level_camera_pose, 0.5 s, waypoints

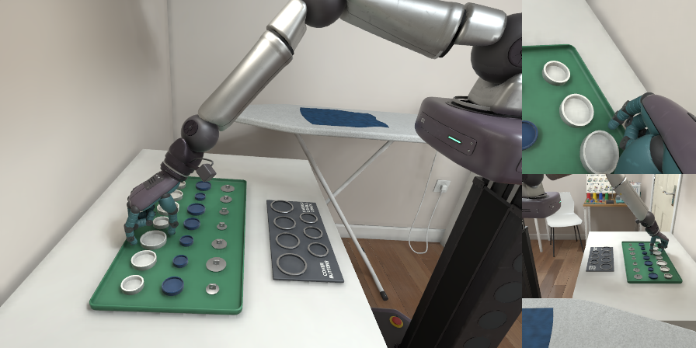R -195 408 506, 0 100 0, -85 0 -53, 42, tips 15 8 124, 15 85 125, 6 44 74, -10 40 66, -21 39 60. Camera 433, 4 44 90, 100 -8 0
R451602376500600500415500447042t500500500i500500500m500500500r500500500l500500500

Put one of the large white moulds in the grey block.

R451605376500600500415500447041
